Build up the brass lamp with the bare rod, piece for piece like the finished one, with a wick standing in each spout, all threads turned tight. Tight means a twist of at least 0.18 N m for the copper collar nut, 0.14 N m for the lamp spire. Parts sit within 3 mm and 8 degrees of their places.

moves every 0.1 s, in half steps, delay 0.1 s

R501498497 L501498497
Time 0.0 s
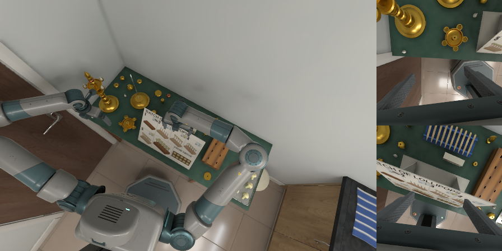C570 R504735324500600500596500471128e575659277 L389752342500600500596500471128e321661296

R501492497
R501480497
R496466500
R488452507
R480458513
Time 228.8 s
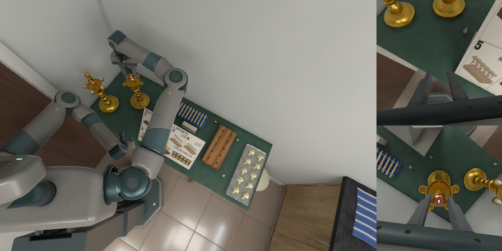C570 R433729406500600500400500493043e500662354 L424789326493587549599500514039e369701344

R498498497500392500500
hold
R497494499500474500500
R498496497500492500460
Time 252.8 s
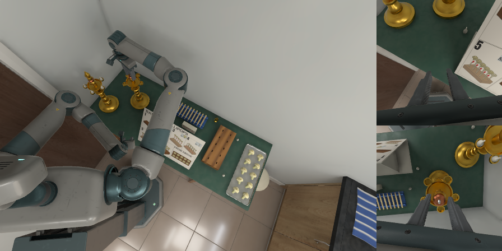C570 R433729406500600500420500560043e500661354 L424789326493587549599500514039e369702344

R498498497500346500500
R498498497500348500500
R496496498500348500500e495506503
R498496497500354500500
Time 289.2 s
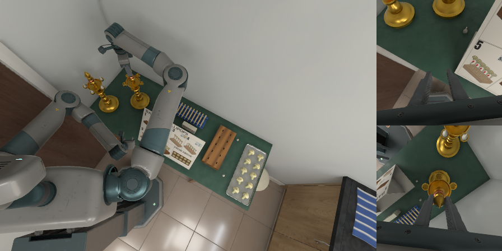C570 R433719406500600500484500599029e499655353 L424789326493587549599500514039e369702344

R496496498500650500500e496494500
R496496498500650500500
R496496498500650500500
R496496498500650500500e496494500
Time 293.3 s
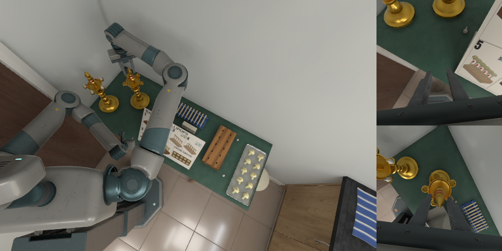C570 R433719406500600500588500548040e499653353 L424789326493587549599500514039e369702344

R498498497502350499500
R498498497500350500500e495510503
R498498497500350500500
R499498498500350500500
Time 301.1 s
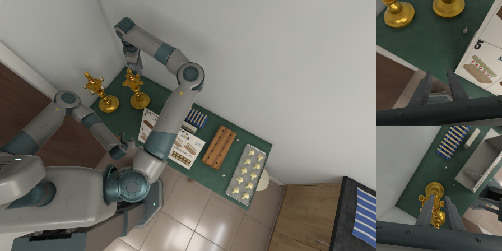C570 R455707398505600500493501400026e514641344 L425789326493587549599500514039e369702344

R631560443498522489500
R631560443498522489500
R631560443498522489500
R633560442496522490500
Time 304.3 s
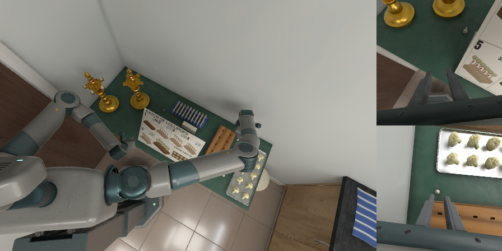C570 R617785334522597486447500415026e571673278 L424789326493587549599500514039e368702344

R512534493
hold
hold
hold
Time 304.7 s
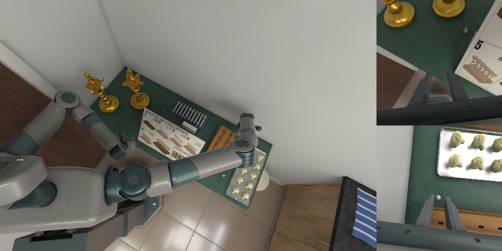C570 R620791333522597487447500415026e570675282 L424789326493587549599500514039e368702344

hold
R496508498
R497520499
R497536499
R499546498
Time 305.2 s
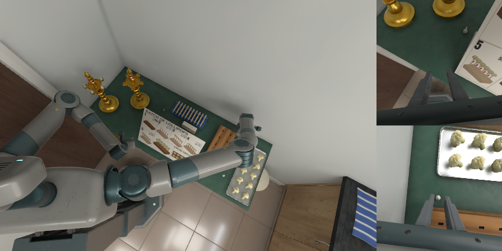C570 R620792333522597487447500415026e570676283 L424789326493587549599500514039e368702344

R496546498
R498538497500500500500
R496526498
R498516497
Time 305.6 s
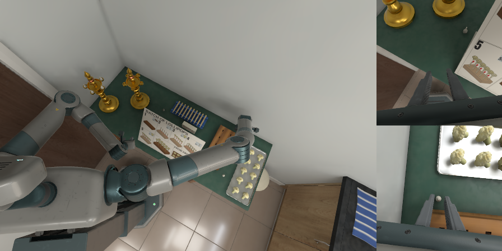C570 R620800333522597486447500415026e568680287 L424789326493587549599500514039e368702344

hold
R498504497
R497500499
hold
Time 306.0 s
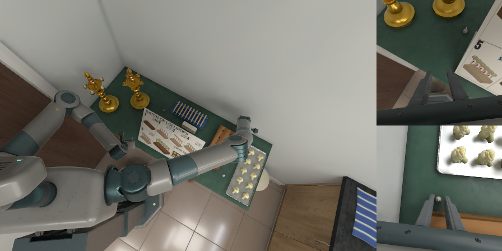C570 R620802333522597486447500415026e567682288 L424789326493587549599500514039e368702344

hold
R496496498500500500474
hold
hold
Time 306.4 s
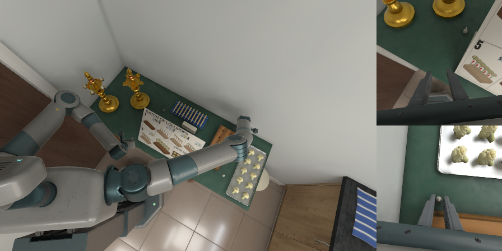C570 R620803333522597486447500415006e567682289 L424789326493587549599500514039e368702344

hold
hold
hold
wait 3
R496494498
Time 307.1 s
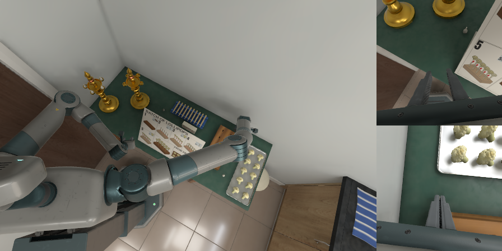C570 R620803333522597486447500415002e567682289 L424789326493587549599500514039e368702344

hold
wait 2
R499488498
R499480498
R497462499
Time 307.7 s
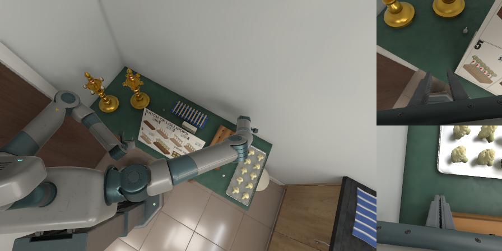C570 R620802333522597486447500415002e567682288 L424789326493587549599500514039e368702344

R494448499500498500500
R487438501500494500500
R479436504500488500500
R462442511500484500500
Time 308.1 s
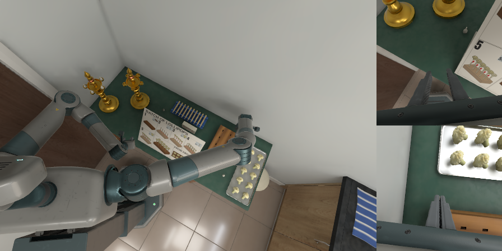C570 R619795334522597487449500414002e569678285 L424789326493587549599500514039e368702344

R450448519500480500500
R439456523500478500500
R431460529500474500500
R418460531500470500500
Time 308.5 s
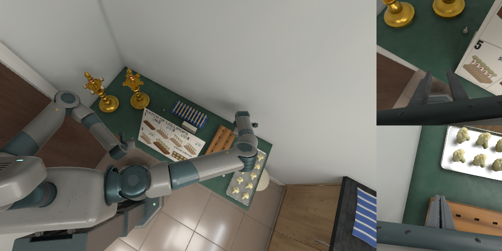C570 R612787337524597489458500409002e571674278 L424789326493587549599500514039e368702344

R405458537500466500500
R392454543500460500500
R383452546500456500500
R378450549500452500500
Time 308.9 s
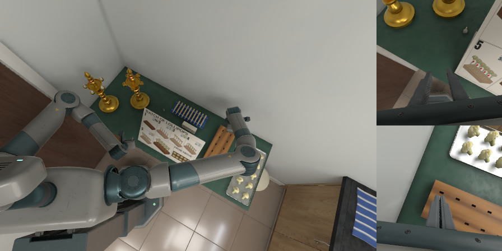C570 R597781343526596494476500403002e572672274 L424789326493587549599500514039e368702344

R376448550500450500500
R376450550498448501500
R378450549498448501500
R379450548498448501500
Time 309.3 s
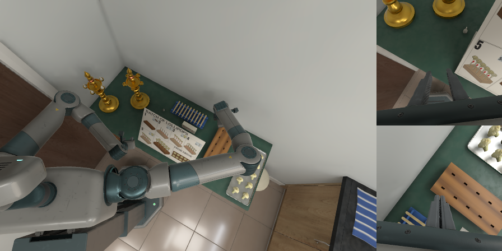C570 R578774351527596501503500400002e572671274 L424789326493587549599500514039e368702344

R381452547501448502500
R381452547501448502500e492490540
R383454546501448502500e490486544
R383452546500448500500
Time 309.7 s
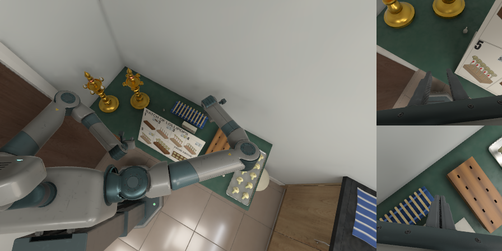C570 R560767359525597508530500405002e571670278 L424789326493587549599500514039e368702344

R385454545500448500500
R385454545500448500500
R385454545500448500500
R385454545500448500500
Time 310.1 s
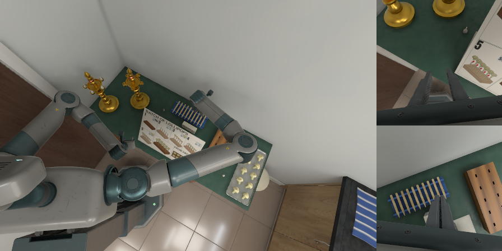C570 R542760366522596515556500417002e569668286 L424789326493587549599500514039e369702344

R385454545500448500500
R384454543500448500500e469482568
R382454545500448500500e469480568
R382454545500448500500e464476571
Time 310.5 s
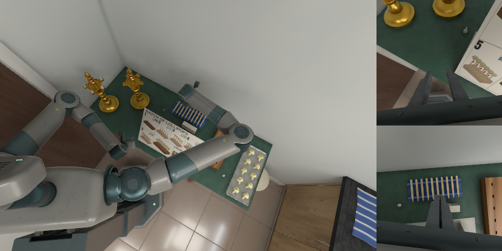C570 R525753374517596520577500436002e565666295 L424789326493587549599500514039e369702344

R382454545500448500500e459476575
R382452545500448500500
R379452544500450500500
R377452545501450502500
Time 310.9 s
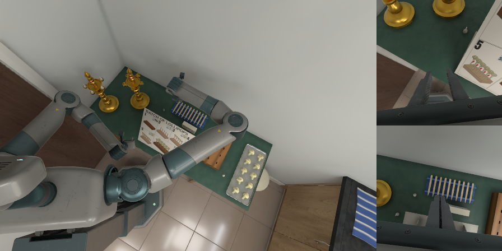C570 R507746381511596524591499460002e560662306 L424789326493587549599500514039e369702344

R377452545501448502500
R374450547501448502500e442472573
R371448546500448500500
R369448547500448500500
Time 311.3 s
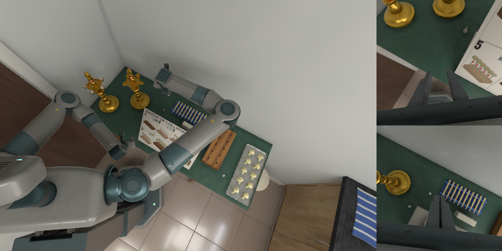C570 R488739388504597526599500486002e552659317 L424789326493587549599500514039e369702344

R367448547500448500500
R365448548500450500500
R363448549500452500500e412474575
R365450548501454502500e409472570
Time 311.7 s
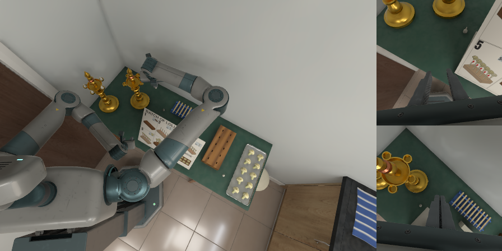C570 R467731396497597525599500514002e540654329 L424789326493587549599500514039e369702344

R372456544501456502500
R399476534501466502500
R431496521501476502500
R462506511
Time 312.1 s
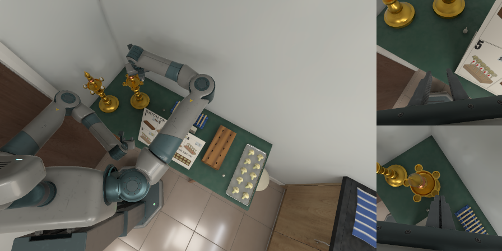C570 R449726403491597524594500535002e527650339 L424789326493587549599500514039e369702344

hold
R493500500502498499500
hold
hold
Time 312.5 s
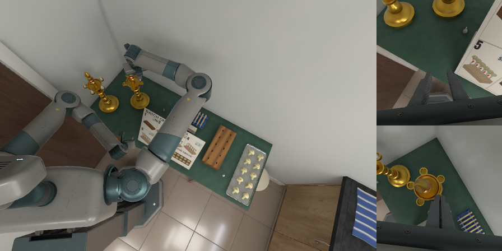C570 R446727404490597524592500539002e524651342 L425789326493587549599500514039e369702344

hold
hold
hold
R501498497
R501500497
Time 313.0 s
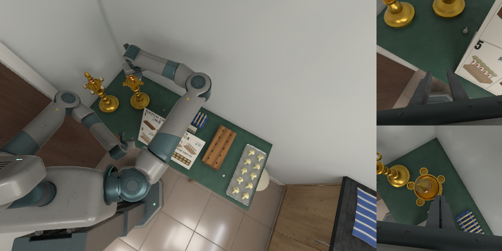C570 R446727404490597524592500539002e523651342 L424789326493587549599500514039e369702344

hold
hold
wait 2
R499506498
R499514498e498504504
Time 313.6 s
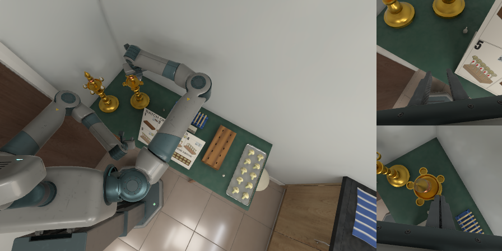C570 R446727404490597524592500539002e523651342 L424789326493587549599500514039e369702344

R499530498
R498540497
R498544497
R499536498
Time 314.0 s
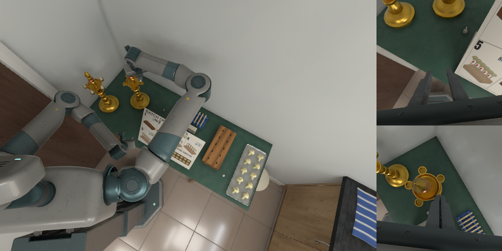C570 R446731404490597524592500539002e523653342 L424789326493587549599500514039e369701343

R499524498
R498516497
R498508497
R498504497500500500518
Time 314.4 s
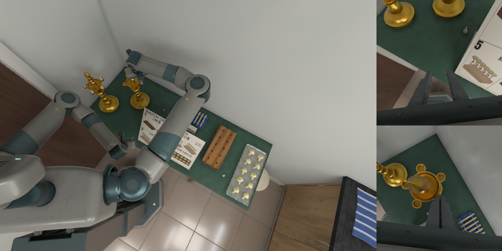C570 R446736404490597524592500539002e523655343 L424789326493587549599500514039e369701343

hold
hold
hold
hold
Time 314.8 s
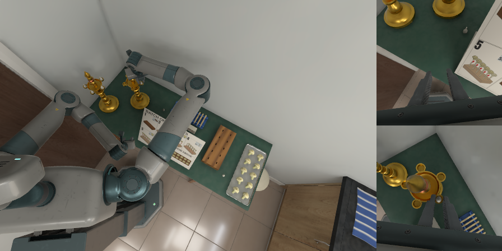C570 R446737404490597524592500539020e523656343 L424789326493587549599500514039e369701343

hold
Re499514503
Re503532501
Re506554501
R496500498e506568501
Re503576501 Le497498499
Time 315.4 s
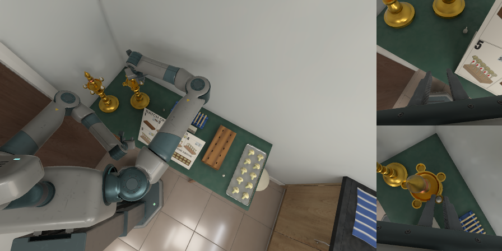C570 R446737404490597524592500539020e524659343 L424789325493587549599500514039e369701343

Re501580497
Re496580498
Re495578496
Re492574498
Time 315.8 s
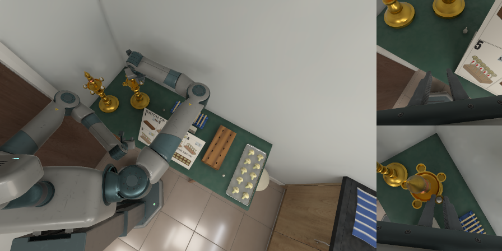C570 R446737404490597524592500539020e524671342 L424789326493587549599500514039e369701343

Re492560498
hold
hold
hold
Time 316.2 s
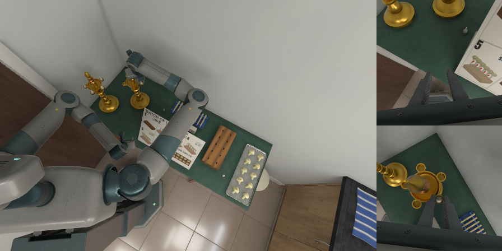C570 R446737404490597524592500539020e523680342 L425789326493587549599500514039e369701343

hold
hold
R500490496 L499486498
R501482494 L498470501
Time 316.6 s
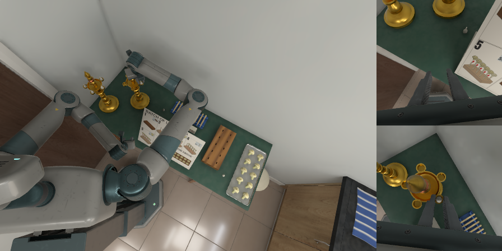C570 R446737404490597524592500539020e523681342 L424789326493587549599500514039e369701343

R502468492 L500436504e497458514
R502456487500500500506 L500406507e494438520
R501440483500498500500 L502376511e496416524
R501430478 L502362511e496406524
